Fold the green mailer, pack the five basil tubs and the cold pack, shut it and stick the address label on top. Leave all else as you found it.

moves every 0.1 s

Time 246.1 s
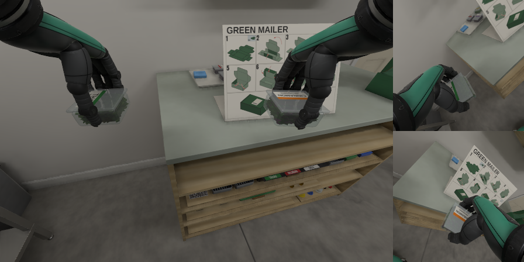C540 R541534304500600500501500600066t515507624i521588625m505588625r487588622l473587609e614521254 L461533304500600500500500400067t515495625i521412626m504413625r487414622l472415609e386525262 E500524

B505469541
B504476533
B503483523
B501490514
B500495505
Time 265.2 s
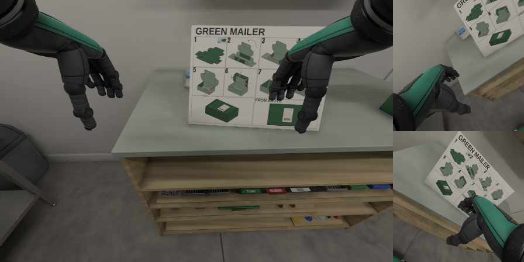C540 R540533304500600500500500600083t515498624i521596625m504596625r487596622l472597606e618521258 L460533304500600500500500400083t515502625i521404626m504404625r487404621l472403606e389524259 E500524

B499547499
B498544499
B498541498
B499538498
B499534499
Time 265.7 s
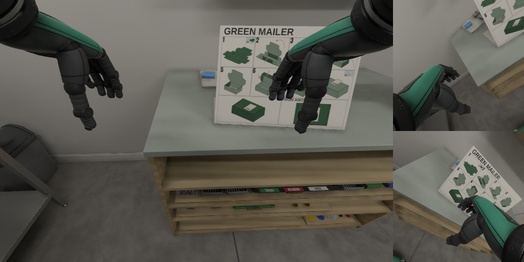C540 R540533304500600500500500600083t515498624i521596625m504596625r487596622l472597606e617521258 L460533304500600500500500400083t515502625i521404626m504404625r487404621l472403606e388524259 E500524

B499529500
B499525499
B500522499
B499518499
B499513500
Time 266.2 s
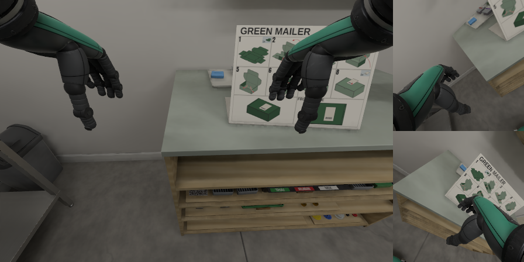C540 R540533304500600500500500600083t515498624i521596625m504596625r487596622l472597606e616521257 L460534304500600500500500400083t515502625i521404626m504404625r487404621l472403606e387524258 E500524

B500509500
hold
B500503499
B501508497
B504517493
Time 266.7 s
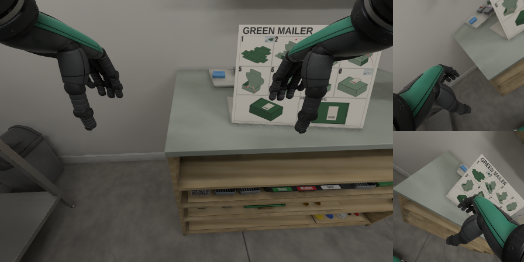C540 R540534304500600500500500600083t515498624i521596625m504596625r487596622l472597606e614521258 L460533304499600500500500400083t515502625i521404626m504404625r487404621l472403606e386524258 E500524

B506526489
B508535486
B509543483
B511549480
B512555477
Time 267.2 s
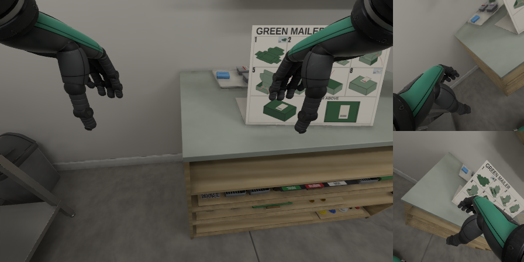C540 R540534304500600500500500600083t515498624i521596625m504596625r487596622l472597606e617521258 L460533304500600500500500400083t515502625i521404626m504404625r487404621l472403606e388524257 E500524

B514560475
B515565473
B516568472
B516570471
B516570471
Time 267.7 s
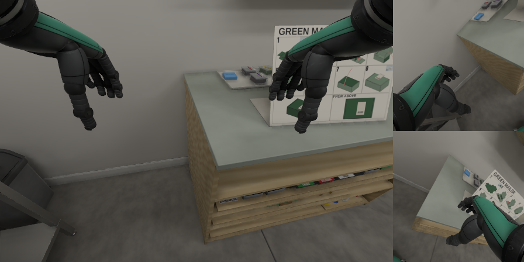C540 R540533304500600500500500600083t515498624i521596625m504596625r487596622l472597606e618521258 L460533304500600500500500400083t515502625i521404626m504404625r487404621l472403606e390524257 E500524

B516570471
B516569472
B515566473
B514562475
B513557477
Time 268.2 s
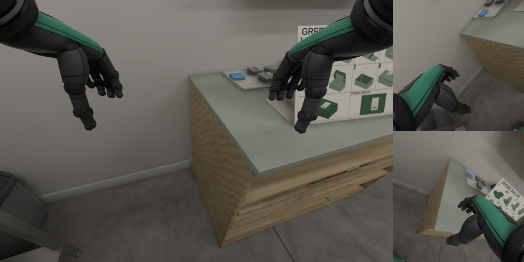C540 R540533304500600500500500600083t515498624i521596625m504596625r487596622l472597606e618521258 L460534304500600500500500400083t515502625i521404626m504404625r487404621l472403606e389524257 E500524

B512551479
B510545482
B508537485
B506529488
B505521491
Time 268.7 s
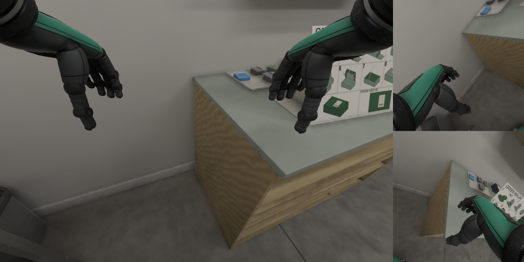C540 R540533304500600500500500600083t515498624i521596625m504596625r487596622l472597606e616521258 L460534304500600500500500400083t515502625i521404626m504404625r487404621l472403606e388524258 E500524

B503512495
hold
B503502500
B508504499
B513506499
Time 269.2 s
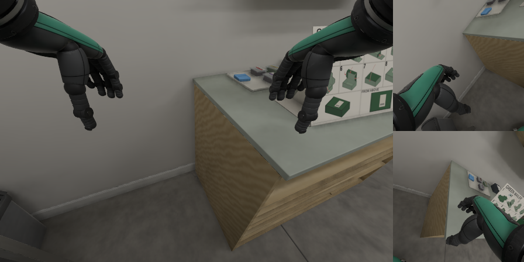C540 R540533304500600500500500600083t515498624i521596625m504596625r487596622l472597606e615522257 L460533304500600500500500400083t515502625i521404626m504404625r487404621l472403606e386524259 E500524

B518508499
B523511499
B526513498
B529514497
B533516497
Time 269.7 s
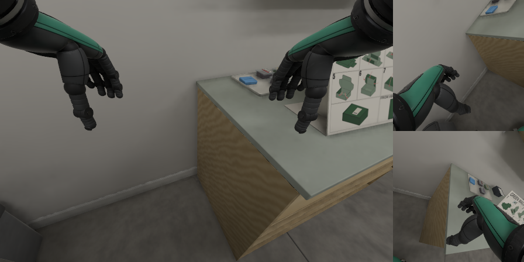C540 R540533304500600500500500600083t515498624i521596625m504596625r487596622l472597606e616521256 L460533304500600500500500400083t515502625i521404626m504404625r487404621l472403606e387524257 E500524

B536517497
B538518497
B540519497
B541521496
B541521496
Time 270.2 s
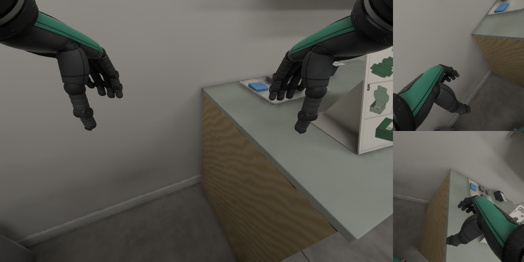C540 R540534304500600500500500600083t515498624i521596625m504596625r487596622l472597606e616521255 L460533304500600500500500400083t515502625i521404626m504404625r487404621l472403606e387524256 E500524

B542520497
B542520497
B540520496
B538519496
B536517497
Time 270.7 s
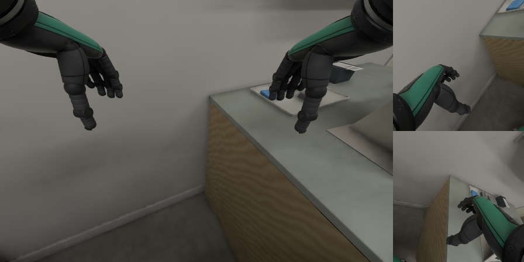C540 R540533304500600500500500600083t515498624i521596625m504596625r487596622l472597606e616521255 L460534304500600500500500400083t515502625i521404626m504404625r487404621l472403606e387524256 E500524

B533516498
B530515498
B527513498
B523511498
B518509498
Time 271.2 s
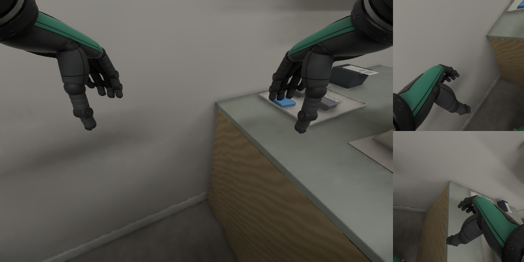C540 R540534304500600500500500600083t515498624i521596625m504596625r487596622l472597606e615521256 L460534304500600500500500400083t515502625i521404626m504404625r487404621l472403606e387523257 E500524

B514507498
B509504499
B504502500
hold
hold
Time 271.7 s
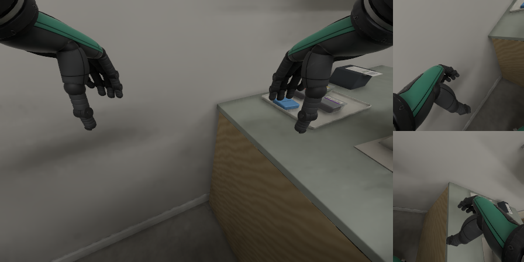C540 R540533304500600500500500600083t515498624i521596625m504596625r487596622l472597606e615521257 L460533304500600500500500400083t515502625i521404626m504404625r487404621l472403606e386524259 E500524

hold
hold
R504502509
R508504519500501500500
R514508533500502500500
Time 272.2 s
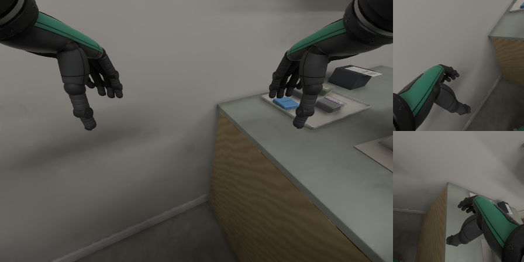C540 R542535309500600500501500600083t515498624i521596625m504596625r487596622l472597606e615522258 L460533304500600500500500400083t515502625i521404626m504404625r487404621l472403606e386524259 E500524

R518511544500503500500
R522513552500503500500
R523513555501503500500e496507507
R524514556501504500500e494505509
R524513556501504500500e491504512
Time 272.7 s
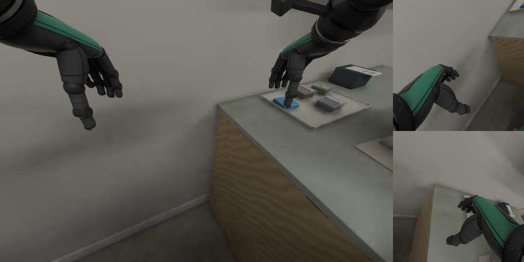C540 R553541337500600499507501600083t515498624i521596625m504596625r487596622l472597606e613526261 L460533304500600500500500400083t515502625i521404626m504404625r487404621l472403606e386523259 E500524

R525513554501505499500e489505514
R527512549501507499500e488503514
R531509538501511500500e492501509
R534506526501516500500
R538503513502522499500
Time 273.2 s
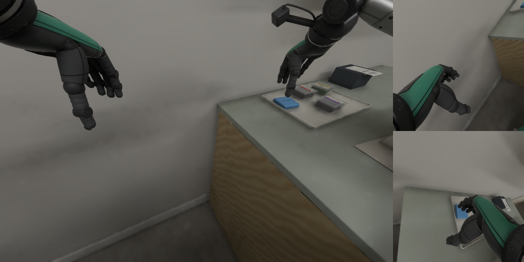C540 R569546357500600499527501596083t515498624i521596625m504596625r487596622l472597606e608527267 L460533304500600500500500400083t515502625i521404626m504404625r487404621l472403606e386523258 E500524

R541502506502525499500
R542501503501526500500
R542501502500526500500
R541501502500526499500
R541501502500526499500e497495502
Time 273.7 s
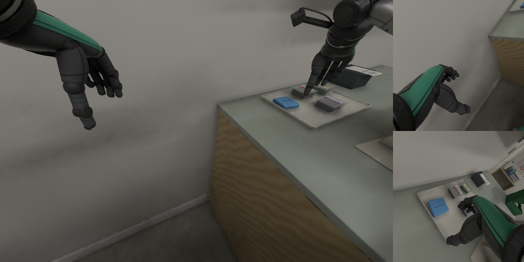C540 R591547359500600500568500574083t515498624i521596625m504596625r487596622l472597606e608527266 L460533304500600500500500400083t515502625i521404626m504404625r487404621l472403606e386523259 E500524

R541501503500526499500e495494503
R542501503500526499500
R542504508500523499500
R543505514500518499500
R542507521500511499500
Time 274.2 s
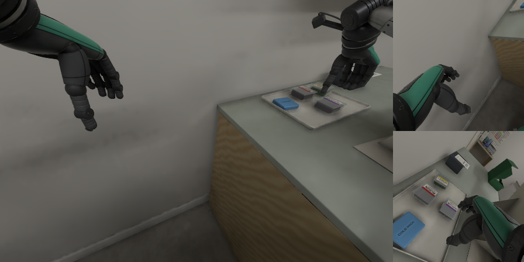C540 R613549364499600499591501541083t515498624i521596625m504596625r487596622l472597606e603526271 L460534304500600500500500400083t515502625i521404626m504404625r487404621l472403606e386524259 E500524

R540508525500506499500
R532507522
R521505517501500499500
R510502509
R503500504
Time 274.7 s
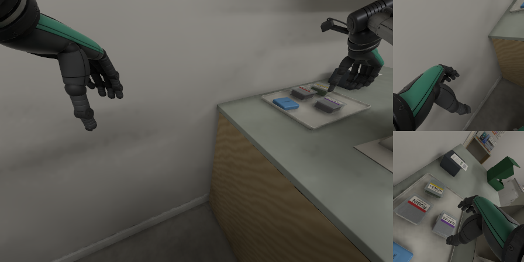C540 R626552372500600499592501538083t515498624i521596625m504596625r487596622l472597606e589523280 L460534304500600500500500400083t515502625i521404626m504404625r487404621l472403606e386524258 E500524

hold
hold
hold
hold
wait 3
R499508500
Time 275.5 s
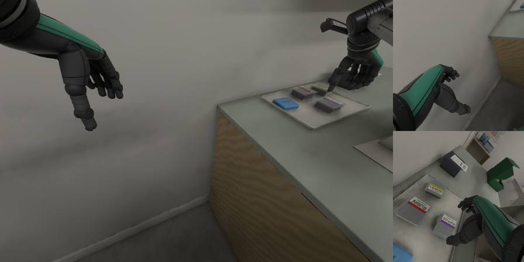C540 R626552373500600500592500539083t515498624i521596625m504596625r487596622l472597606e589523280 L460534304500600500500500400083t515502625i521404626m504404625r487404621l472403606e386524259 E500524

R498517500
R498527500500499500500
R497531500
R498531499
R499525499
